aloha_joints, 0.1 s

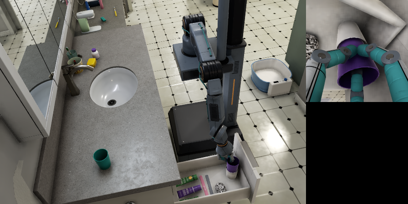R joints -90 92 65 34 26 -132, 2 572 123, -25 9 -96, -97 3 25, 1, tips 0 -8 146, 7 4 147, -8 5 146. Torso joints 537. Camera 364 1446 1486, 1 -73 -68, -98 11 -13
[-1.562, 1.612, 1.127, 0.596, 0.455, -2.310, 0.01, 0.000, -0.008, 0.146, 0.007, 0.004, 0.147, -0.008, 0.005, 0.146, 0.537]

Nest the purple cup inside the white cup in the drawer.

[-1.562, 1.642, 1.095, 0.598, 0.454, -2.310, 0.00, -0.001, -0.004, 0.144, 0.001, 0.003, 0.144, 0.002, -0.001, 0.140, 0.537]
